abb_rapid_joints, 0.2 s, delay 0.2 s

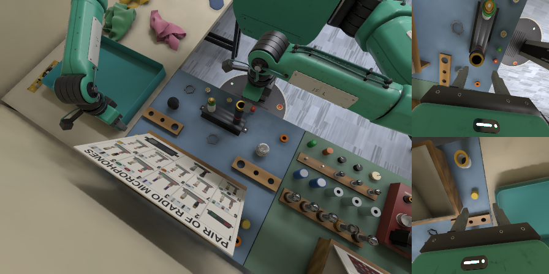R joints 104 36 -112 71 -75 81 -148, 725 -296 148, 1 -1 -100, 0 -100 1, 58. L joints 102 33 -91 124 101 -89 6, 431 77 200, 1 0 -100, -100 -10 -1, 55. Torso joints 580. Base. Camera 766 138 745, -26 -21 -94, -53 84 -4
T_ROB_R: MoveAbsJ [104.0,35.9,-112.1,71.2,-75.5,80.5,-147.9], vmax, fine, tool0;
T_ROB_R: g_MoveTo 57.9;
T_ROB_L: MoveAbsJ [102.4,32.6,-91.2,123.7,101.1,-88.9,6.4], vmax, fine, tool0;
T_ROB_L: g_MoveTo 55.4;
Set_torso [580.0];
Set_base [0.0,0.0,0.0];

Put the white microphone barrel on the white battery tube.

T_ROB_R: MoveAbsJ [103.9,35.9,-112.2,71.1,-75.5,80.4,-148.0], vmax, fine, tool0;
T_ROB_L: MoveAbsJ [102.3,44.0,-94.1,134.6,98.8,-87.2,22.3], vmax, fine, tool0;
T_ROB_L: g_MoveTo 40.4;
Set_torso [581.4];
Set_base [0.1,-0.2,0.0];
